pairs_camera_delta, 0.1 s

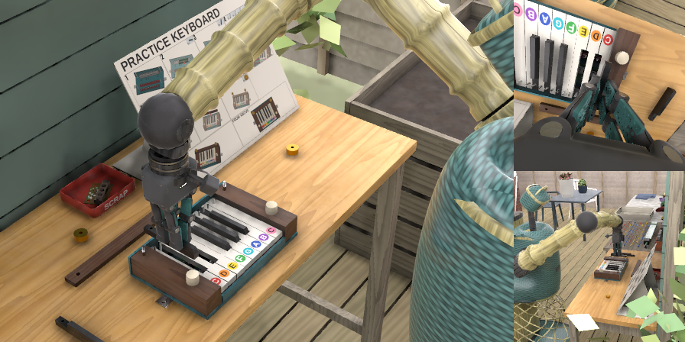R -142 106 1408, -1 79 61, -60 48 -64, 10. Camera 1049, 0 -79 -61

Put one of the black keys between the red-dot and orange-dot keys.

position x=+11 y=+9 z=+21 rotation rx=+0.2 ry=+0.4 rz=-0.4 grip=-10
